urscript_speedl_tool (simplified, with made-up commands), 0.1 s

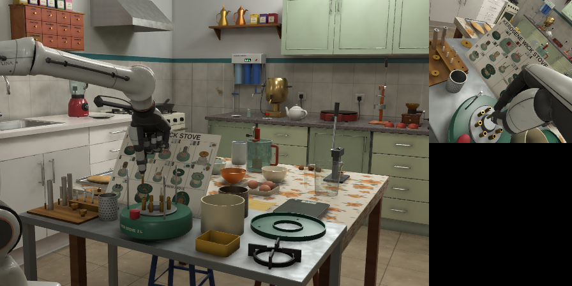R -209 278 1330, 0 100 4, 6 -4 100, 0, tips 22 56 177, 24 78 178, 9 64 89, -15 61 79, -31 60 72. Base. Camera 483, 0 15 99, 100 -1 0

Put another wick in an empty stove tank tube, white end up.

speedl(in_tool([-0.001, -0.003, 0.103, 0.00, 0.00, 0.00]), a=5)
rq_move(255)
set_thumb([0.000, 0.000, 0.000])
set_index([0.000, 0.000, 0.000])
set_middle([0.000, 0.000, 0.000])
set_ring([0.000, 0.000, 0.000])
set_little([0.000, 0.000, 0.000])
set_base([0.000, 0.000, 0.00])
